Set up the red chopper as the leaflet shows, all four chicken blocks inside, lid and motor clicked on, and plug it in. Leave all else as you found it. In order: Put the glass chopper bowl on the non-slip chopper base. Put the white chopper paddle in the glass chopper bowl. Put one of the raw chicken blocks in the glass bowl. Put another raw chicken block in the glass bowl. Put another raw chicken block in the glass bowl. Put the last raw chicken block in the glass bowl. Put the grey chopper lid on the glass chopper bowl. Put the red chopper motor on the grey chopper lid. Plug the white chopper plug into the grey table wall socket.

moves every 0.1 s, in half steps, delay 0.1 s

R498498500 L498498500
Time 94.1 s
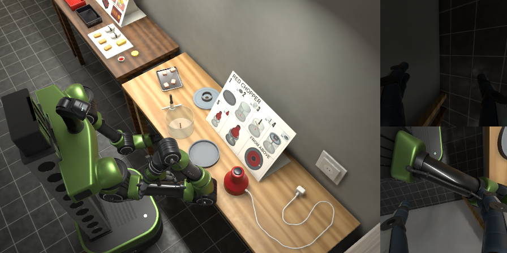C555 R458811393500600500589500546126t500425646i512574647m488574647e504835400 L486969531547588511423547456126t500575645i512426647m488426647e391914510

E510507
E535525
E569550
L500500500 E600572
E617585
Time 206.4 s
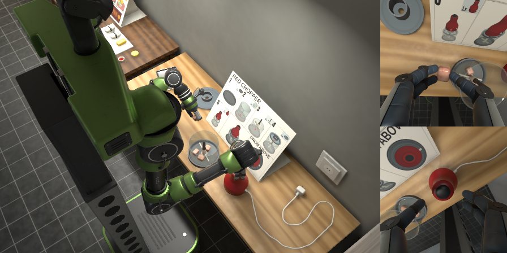C555 R537811416500600500508500400071t500455646i512544647m488544647e462784372 L496816482522597507551494414020t500518645i512482647m488482646e398784461

L543482418504554491500
L540486421504552491500
L538490424506552492500t500491497i500509497m500508498
L534498426506552492500
L532504430506552492500
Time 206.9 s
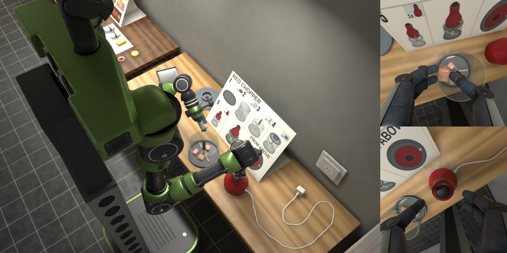C555 R537811416500600500508500400071t500455646i512544647m488544647e462784372 L505814467529596501518496402019t500518645i512482647m488482646e404784465

L526510431506552492500
L523516436506550492500
L515520447505544493500
L509520460503534495500
L504514476502522497500
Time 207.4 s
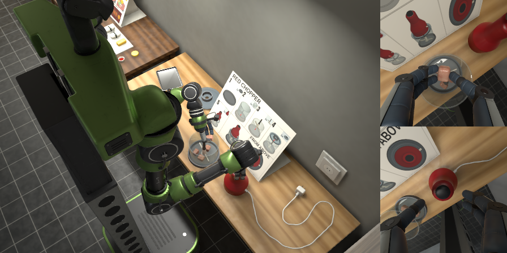C555 R537811416500600500508500400071t500455646i512544647m488544647e462784372 L509817455533594495486500401019t500518645i512482647m488482646e410785466

hold
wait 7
L497500501
hold
hold
L498502499500506500500
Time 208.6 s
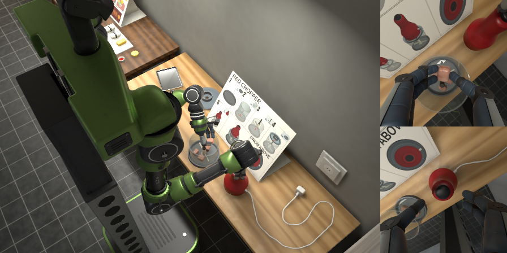C555 R537811416500600500508500400071t500455646i512544647m488544647e462784372 L510818454534594494481500402019t500518645i512482647m488482646e410785466

L498504496500512500500
L499508494500518500500
L499516494500520500500
L499528497500516500500
L498542499
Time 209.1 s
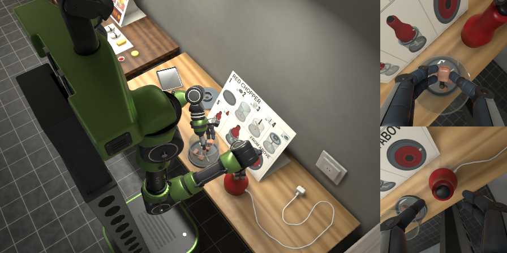C555 R537811416500600500508500400071t500455646i512544647m488544647e462784372 L510821453533594491472500404019t500518645i512482647m488482646e412784466

L498560499
L498574499500502500500
L497582501
L497578501
L497566501
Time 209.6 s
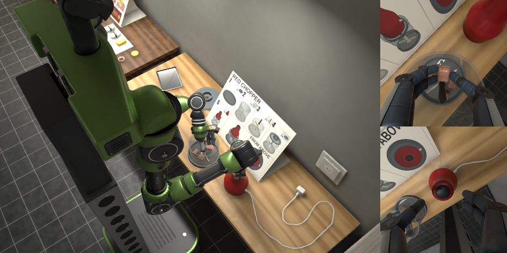C555 R537811416500600500508500400071t500455646i512544647m488544647e462784372 L510834453532594490470500405019t500518645i512482647m488482646e412784466

L497552501t500494498i500507497m500506498
L498532499t500498499i500502499m500502499
Lt500501500i500499500m500499500
Lt500501500i500497500m500497500
L496500499t500502500i500496500m500496501
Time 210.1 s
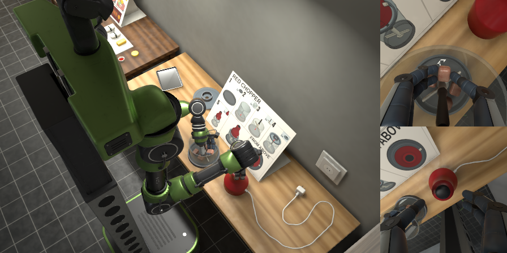C555 R537811416500600500508500400071t500455646i512544647m488544647e462784372 L510840453533594490470501405023t500521645i512481646m488482645e412784466

L497484501t500502500m500496501
L497460501m500496501
L498428499m500496501
L498402499t500501500i500499500m500498500
L497396498
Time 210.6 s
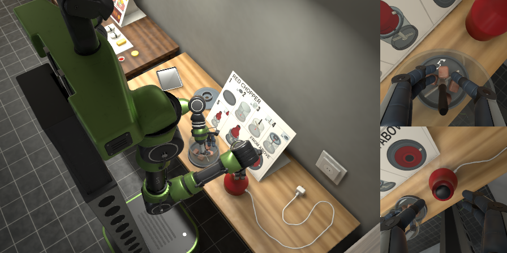C555 R537811416500600500508500400071t500455646i512544647m488544647e462784372 L510832453532594490470500405028t500523645i512478646m488477646e411785466

L498402503498496499500t500501500
L496418519496486499500
L496432544493474500500t500505500i500495500m500496500
L493452580490464500500t500513500i500487500m500488500
L490468612489458505500t500521500i500480500m500480500
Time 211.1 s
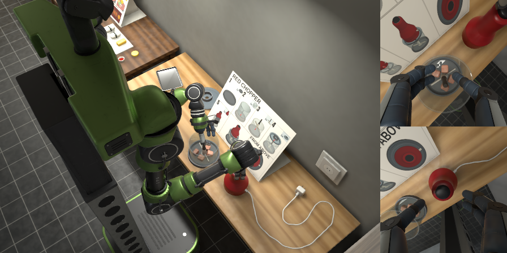C555 R537811416500600500508500400071t500455646i512544647m488544647e462784372 L510816458534594491480497402039t500529645i512472647m488473646e412784467

L486486636490456508500i500483500m500482500
L483500647490456510500m500489500
L480514649492458512500t500504500
L477524649494458513500
L473532647494460515500
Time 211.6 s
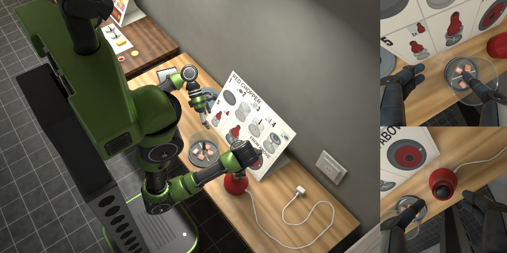C555 R537811416500600500508500400071t500455646i512544647m488544647e462784372 L507816486530595493509490401073t500546645i512456647m488456646e414784468

L473540647495460518500
L473546644495460521500
L476552644497460522500
L482556641498460523500
L492558641499460526500
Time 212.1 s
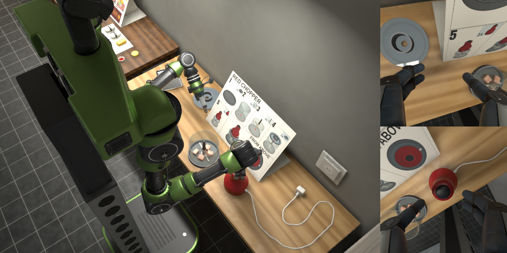C555 R537811416500600500508500400071t500455646i512544647m488544647e461784372 L502825514519598496536489407073t500546646i512456647m488456646e421783476

L516556635502462528500
L536550627504464529500
L549536602506474523500
L548522575506482519500
L535508544
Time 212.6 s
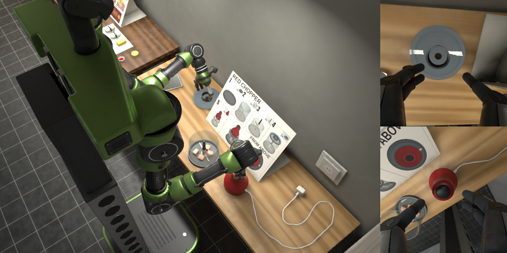C555 R537811416500600500508500400071t500455646i512544647m488544647e461784372 L507835537502600499556498417073t500546646i512456647m488456646e435777492

hold
hold
hold
hold
hold
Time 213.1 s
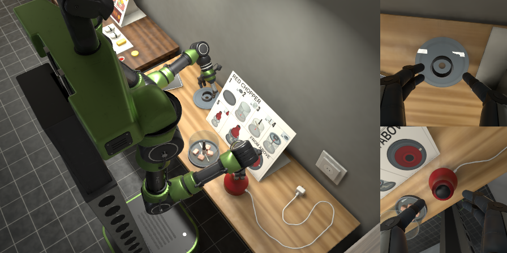C555 R537811416500600500508500400071t500455646i512544647m488544647e461784372 L510835540500600500558500418073t500546646i512456647m488456646e438776494

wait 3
L499500497
hold
L499500497
hold
hold
L495512497500498500500
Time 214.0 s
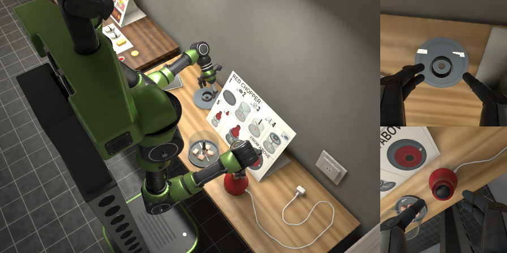C555 R537811416500600500508500400071t500455646i512544647m488544647e461784372 L510835540500600500557500418073t500546646i512456647m488456646e438776494

L491526496
L490544498
L491552499500498500500t500496500i500504500m500504500
L496550499t500495500i500505500m500505500
L497540498t500495500i500505500m500505500
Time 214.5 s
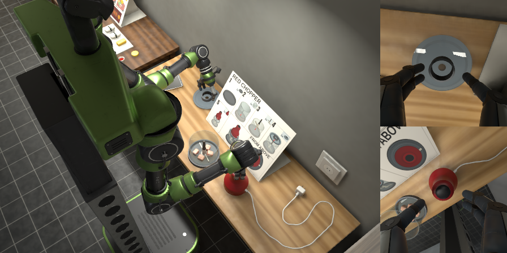C555 R537811416500600500508500400071t500455646i512544647m488544647e461784372 L509842540500600500558500419070t500544646i512457647m488457646e437776494

L498524499t500495500i500505500m500505500
L498512499t500495500i500505500m500505500
L498504499t500495500i500505500m500505500
Lt500495500i500505500m500505500
Lt500495500i500505500m500505500
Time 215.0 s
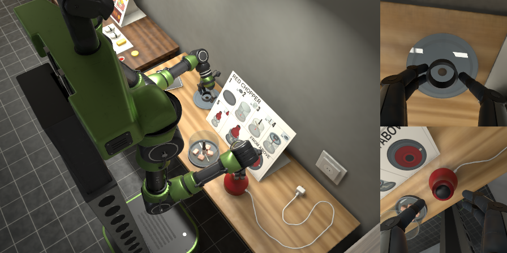C555 R537811416500600500508500400071t500455646i512544647m488544647e461784372 L509846540500600500559500419055t500537646i512464647m488464647e438776494

Lt500499500i500501500m500501500
Lt500487497i500510498m500510498
L498496499t500474492i500520496m500520496
L497480498t500465486i500528492m500528492
L491458496
L470432484t500466487i500529491m500529491
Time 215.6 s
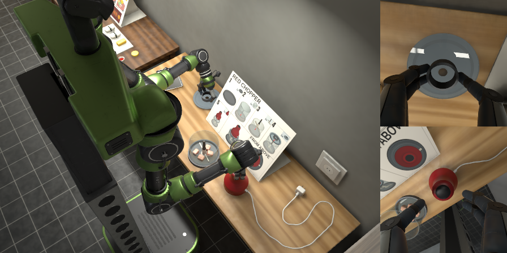C555 R537811416500600500508500400071t500455646i512544647m488544647e461784372 L509845540500600500559500419049t500532644i512466646m488466646e437776494

L446416470
L425412443
L418416419
L422424395
L436430378
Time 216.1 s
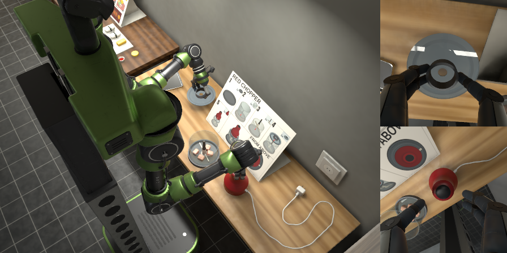C555 R537811416500600500508500400071t500455646i512544647m488544647e461784372 L498830531500600501559500419049t500532644i512466646m488466646e425782482

L454438366
L470444357
L485450356
L496454358
L504464379
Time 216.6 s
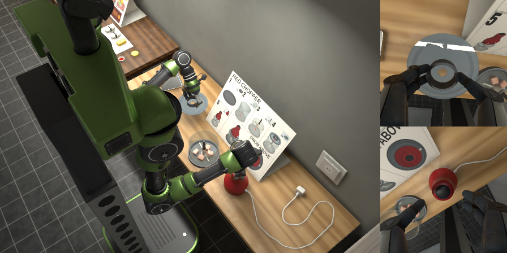C555 R537811416500600500508500400071t500455646i512544647m488544647e462784372 L491818505500600501559501419049t500532644i512466646m488466646e413784468

L507472402
L505484440
L503492468
hold
L499498494498500499500
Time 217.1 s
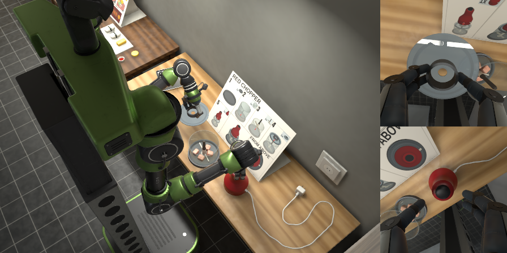C555 R537811416500600500508500400071t500455646i512544647m488544647e462784372 L492814490500600501559501419049t500532644i512466646m488466646e409785466

hold
hold
hold
L505496482
L513492460
L525486425502500501500
